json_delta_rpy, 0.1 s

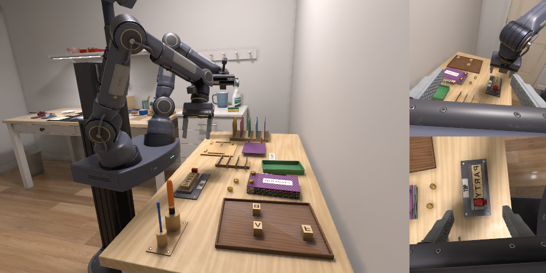R 371 -75 939, 6 -47 -88, -99 -12 0, 79. L 387 228 1102, 37 -92 -16, -93 -38 4, 110. Base. Camera 719 -820 1172, -37 88 -28, 93 38 -4

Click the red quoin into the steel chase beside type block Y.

{"done": true}
